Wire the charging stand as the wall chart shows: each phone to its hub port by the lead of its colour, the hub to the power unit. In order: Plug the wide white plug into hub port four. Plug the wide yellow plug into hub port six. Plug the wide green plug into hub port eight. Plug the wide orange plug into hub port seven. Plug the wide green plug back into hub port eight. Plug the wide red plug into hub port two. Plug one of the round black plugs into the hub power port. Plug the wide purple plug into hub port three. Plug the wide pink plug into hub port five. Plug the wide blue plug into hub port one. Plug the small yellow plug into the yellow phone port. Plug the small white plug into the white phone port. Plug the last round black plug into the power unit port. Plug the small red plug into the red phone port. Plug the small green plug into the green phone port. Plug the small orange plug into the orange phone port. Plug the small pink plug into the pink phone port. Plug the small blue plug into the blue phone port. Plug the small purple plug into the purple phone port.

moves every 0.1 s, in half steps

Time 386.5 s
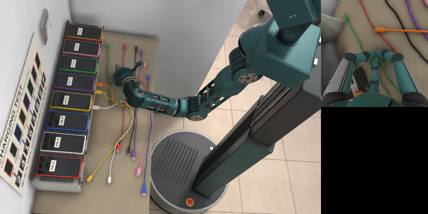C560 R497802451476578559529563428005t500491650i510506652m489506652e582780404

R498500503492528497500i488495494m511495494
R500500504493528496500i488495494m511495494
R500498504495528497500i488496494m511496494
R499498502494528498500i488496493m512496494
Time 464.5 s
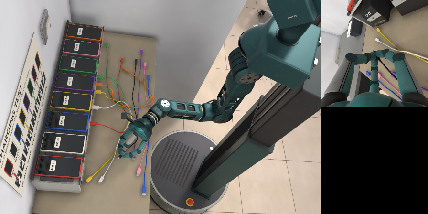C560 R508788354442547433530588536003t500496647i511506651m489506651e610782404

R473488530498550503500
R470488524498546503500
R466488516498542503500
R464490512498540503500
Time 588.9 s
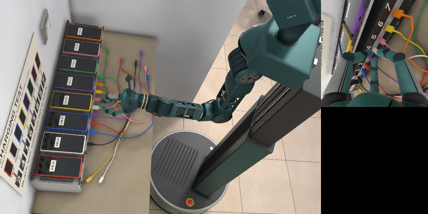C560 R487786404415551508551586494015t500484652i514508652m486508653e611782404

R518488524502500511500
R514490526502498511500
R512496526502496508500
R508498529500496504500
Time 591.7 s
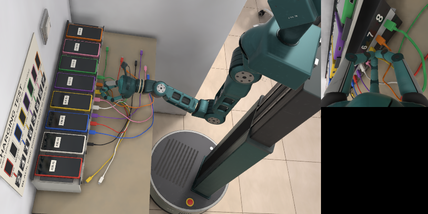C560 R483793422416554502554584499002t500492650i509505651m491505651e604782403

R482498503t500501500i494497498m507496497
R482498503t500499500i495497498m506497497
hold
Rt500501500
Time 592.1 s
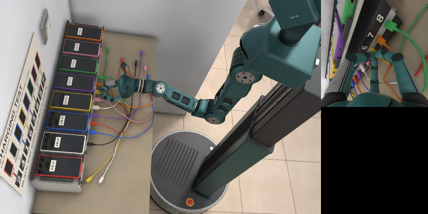C560 R483793422416554502554584499004t500492650i509505651m490506652e604782403

Rt500501500m507496497
hold
hold
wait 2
R490498501t500499500i496497498m507496497
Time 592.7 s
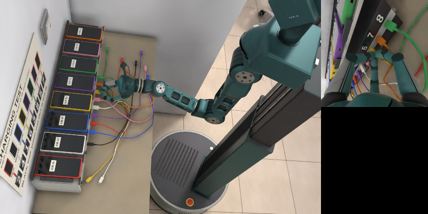C560 R483793422416554502554584498004t500493650i510506651m489506652e604782403

R494498501t500496501i499499499m503498498
R497498501t500493502i502501501m499501500
R502498501t500493502i503502501m498501500
R504498500i504502502m497502501
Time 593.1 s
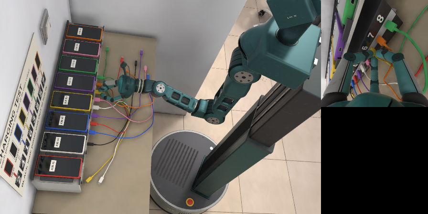C560 R483793422416554502554584499009t500487652i511506652m489507652e604782403

R506498499t500498501i503502501
R506494499m499501500
R507488500i502501500
R510480499
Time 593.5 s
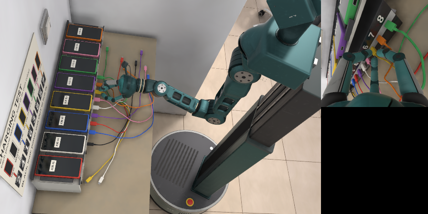C560 R484791422416554502554584499014t500485653i513508653m487508652e605782403

R512474500i500500499
R509480501i499500500
R507488500
R503496499
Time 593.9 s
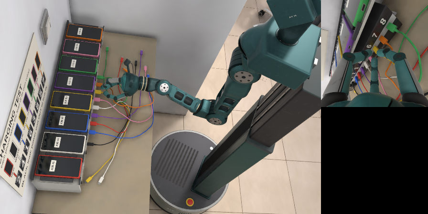C560 R486787422416554502554584499014t500485653i514508652m487508652e607782402

hold
hold
hold
R519494496t500502500i498499500m502499500
R536488485502496501500t500507497i491495496m508496496
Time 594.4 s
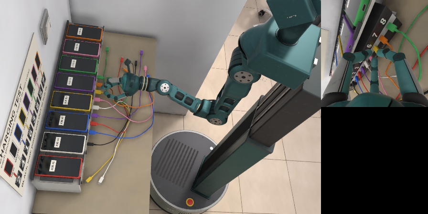C560 R488787422416554502554584499014t500485653i513508653m487508652e608782402

R527486451501486503500t500502500i498499500m501499500
R508488414500476504500t500504498i495497497m504498498
R498490392500470504500t500509495i488493492m512493493
R496492384500466504500t500499500i500500501m499500500
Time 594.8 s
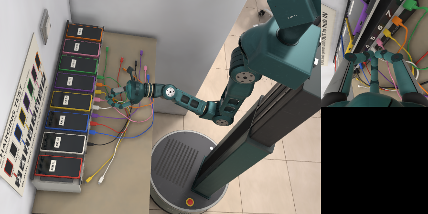C560 R491784406415552490551586507000t500491650i507504650m492504650e613782401

R499492380500466504500t500504498i494496497m506497497
R500492381498466506500t500499501i500500501m499501501
R500496381497464505500t500502499i497498498m503498499
R499502380498464503500t500498502i503502502m497502502
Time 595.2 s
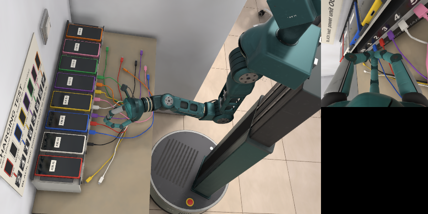C560 R491783380418548468545587518001t500490651i507504651m492505650e611782404

R496510381499468502500t500500501i499499499m501500500
R492520383500470500500t500505498i492495496m507496496
R490536386502472497500t500501500i499500500m501500500
R490550394504474493500t500498501i503502502m498501502
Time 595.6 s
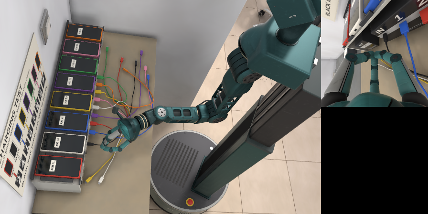C560 R490787354427549452540587528000t500491651i506504651m493504650e603782404

R485556409503480492500
R480554428503486492500
R480544454
R485528476
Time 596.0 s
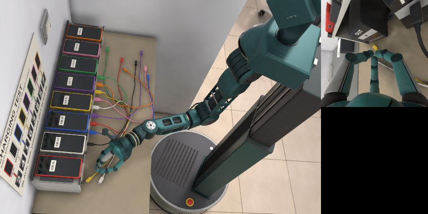C560 R487798338435553446541585534005t500489652i509505652m491505652e593782400

R491514492
hold
hold
R492500495501500498500t500497500i503502500m497502500
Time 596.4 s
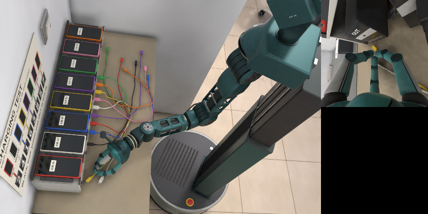C560 R486800337435553446541585534005t500489652i509505652m491505652e592782399

R482500488t500491500i508504500m492504500
R476500482500498500500t500492500
R479500481500498500500
R480500483
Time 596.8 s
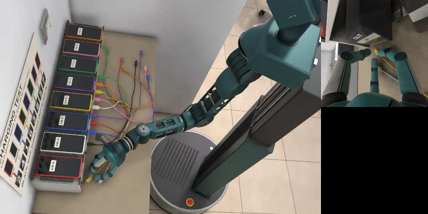C560 R481800334436554445541584535021t500481652i516509652m484509652e587781397

R483500486
R486504489
R491510492
R493512496
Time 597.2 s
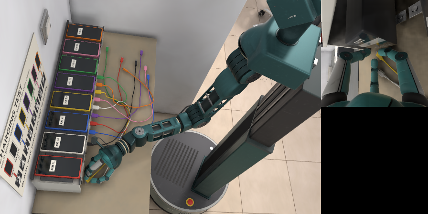C560 R478801331436554446541584535023t500480652i517510652m483510652e583780395

R497512498
R500514500
R500518500
R500520500
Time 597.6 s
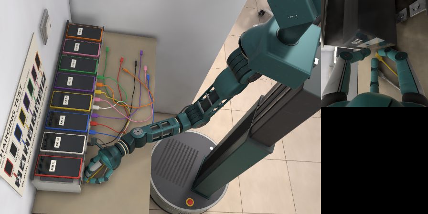C560 R478802331436553445541585534020t500480652i517510652m487507651e582779395

R500522500m495503502
R502522501m492504503
R501520503m490506504
Rm488507505
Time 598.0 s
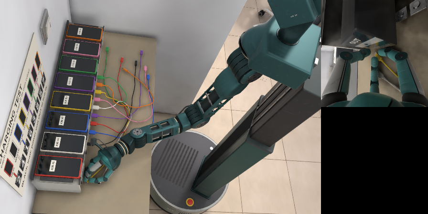C560 R478803331436553444541585534017t500480652i517510652m491505649e582779395

Rm486508505
R502516501t500502500i498499500m490505505
R503504502503502499500t500503499i496497498m497502502
R504492500503504499500t500507497i491495496m503498499
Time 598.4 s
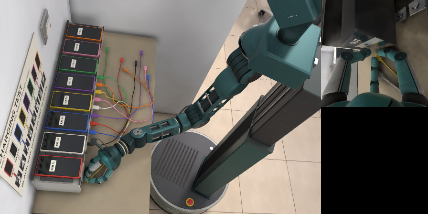C560 R478803331436554445542584534014t500483652i515508652m490506650e582779395

R507484500507502497500t500501500i499500500m494503502
R509478504509500494500t500499501m494503503
R511480512509500489500m494503503
R511486516510502488500
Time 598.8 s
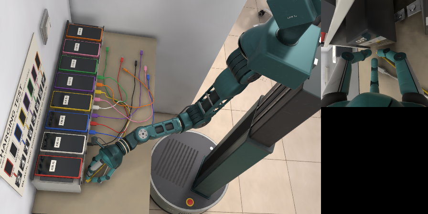C560 R480799332439561449547579539018t500483652i514508652m485509653e584780395

R509492520511502486500
R510498521514502483500
R511504524515504481500
R510506521513504484500
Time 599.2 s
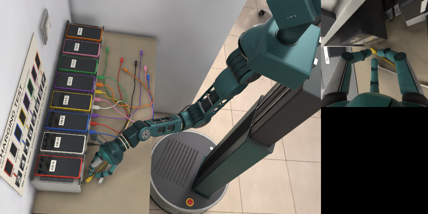C560 R483800337446572457557569545018t500483652i515508652m485509653e584780395

R506508516509502489500
R502506508504500493500
hold
hold
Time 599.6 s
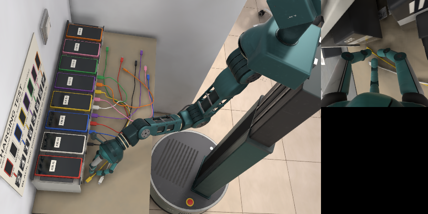C560 R483801339449576459560565547018t500483652i515508652m485509653e583780395

hold
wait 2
R501500498
hold
hold
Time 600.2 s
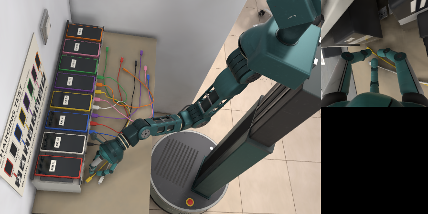C560 R483801338449576459559565547018t500483652i515508652m485509653e583780395

R497504501498500503500t500498500i502501500
R495510504497500505500t500493500i506504500m494503499
R497512505497500505500t500488500i511506500m490506499
R499510502t500487500i512507500m488507500
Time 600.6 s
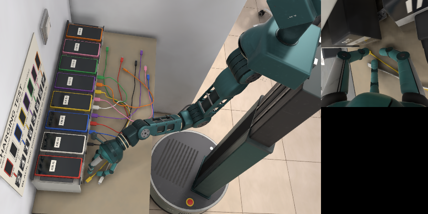C560 R482802339447573458557568546034t500474652i521512652m479512652e584780396

R502504497
R507500493
R510500488501500498500
R511500486502500497500m498501500
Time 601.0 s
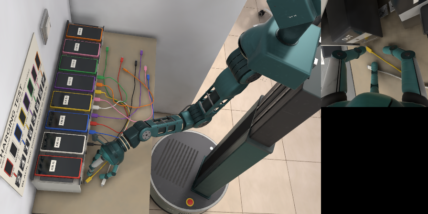C560 R484802337447574458558568546047t500468652i528516652m473515652e585780396

R511498486m498501500
R511498486i500500501m498501500
R511500486
R513500487m500500501
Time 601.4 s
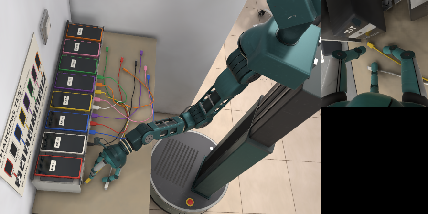C560 R486802334447574459558567546048t500468652i528516653m472516652e586780395

hold
hold
R498500499m500500499
Rm500500499
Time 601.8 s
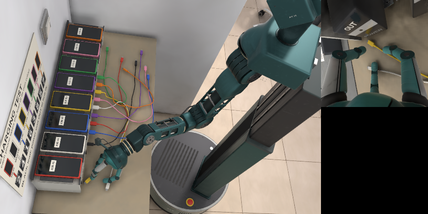C560 R487802334448574459558567546048t500468652i528516653m472516652e586780395

hold
hold
R499496502498500503500t500505500i494497499m504498500
R497492505495500508500t500511500i490494499m509495500
R491486506490500512500t500511500m509495500
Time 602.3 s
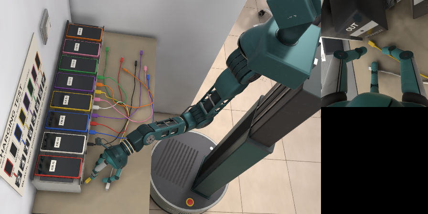C560 R487801334446572457556569545039t500472652i524514652m475514652e587781396

R486484503487500516500t500503499i496498499m504498499
R484488499486500517500t500511495i485491493m515492493
R482496495486500517500t500502500i498499500m503498500
R481502493489498514500t500507498i492495497m508495497
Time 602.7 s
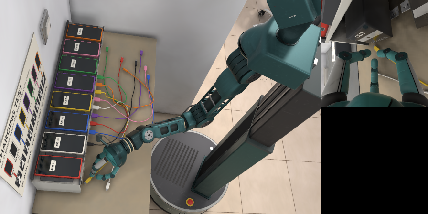C560 R483799334438561451547579538014t500483650i512507649m487507649e587781396

R480504490490498512500t500494503i506504504m494504504
R481508493494502510500t500499501i501501501m499501501
R484512492t500507497i492495496m508495496
R488514490499500502500t500499501i501500501m499500501
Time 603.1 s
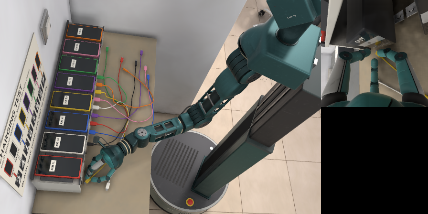C560 R479800332434554448542584534016t500482651i513508650m486508650e585780395

R493514493t500498501i504502502m497502502
R496512495t500495503
R498510496
R499512497
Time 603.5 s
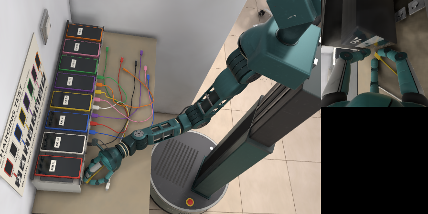C560 R478803330434554448542584534022t500480652i516509652m484509652e583780394

R500512500
R502512501
hold
Rm498501501
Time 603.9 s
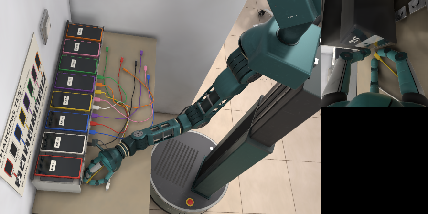C560 R478804330434553447541585533021t500480653i516509652m484509652e583779394

Ri502501501
hold
R500512500t500505500i498499501m502499501
R500514500i497498501m503498501
Rt500506500
R499514502i501500500m499500500
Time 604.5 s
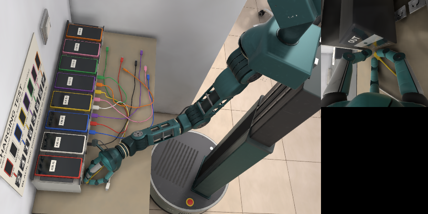C560 R478804330434553447541585533013t500485653i513508652m487507652e583779394

R499516502t500503498i497498498m503498498
Rt500505497i493496496m507496496
Rt500505497i492495496m508495496
R502516501
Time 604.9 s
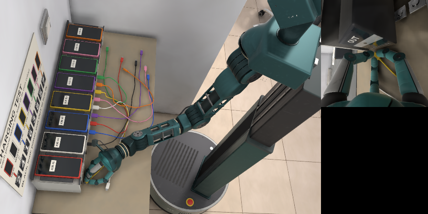C560 R478804330434553447541585533009t500490650i512507651m488507651e583779394

hold
hold
R501514503
R501510503
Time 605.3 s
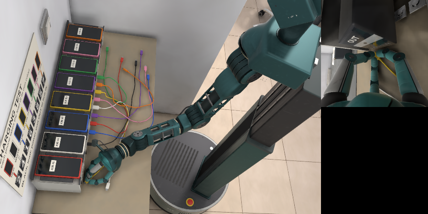C560 R478804330434553447541585533007t500492649i512507651m488507651e583779394

R501504503
R501498503
R501494503
R502490501
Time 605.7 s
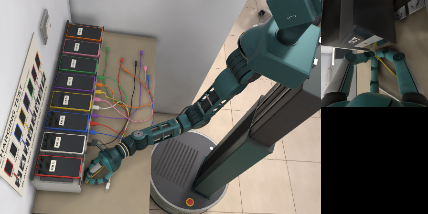C560 R478804330434554448542584534007t500492649i512507651m488507651e583780394

R500482500
R501468498
R500464500
R500478500
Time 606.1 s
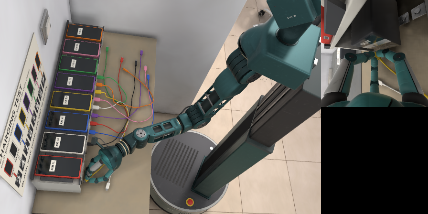C560 R478798330434554448542584534007t500492649i512507651m488507651e583780394

hold
R500498500
hold
hold
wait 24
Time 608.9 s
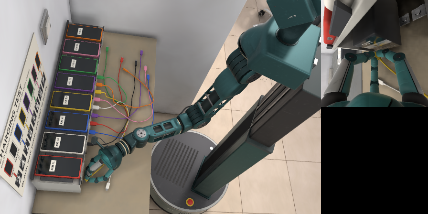C560 R478797330434554448542584534007t500492649i512507651m488507651e583780395

R511486498498502503500
R524468496496504507500
R537452502494508510500
R542444508492512512500
